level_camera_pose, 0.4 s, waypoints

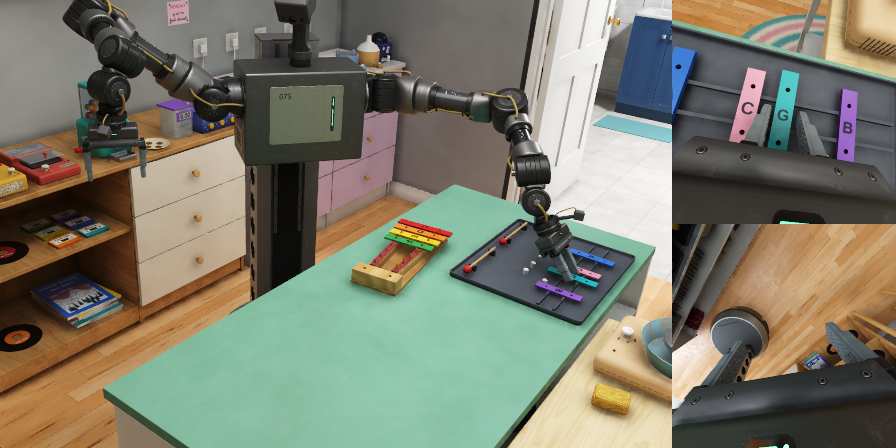R -492 662 1569, 0 100 0, -95 0 -30, 110. L 648 884 1572, 49 79 -38, -61 0 -79, 36. Base. Camera 1688, 2 44 90, 100 -5 0
R377665642500600500405500470110 L662721643549579462439500421036 B500500500

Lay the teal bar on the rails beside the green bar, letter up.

L662721643549579462439500421000
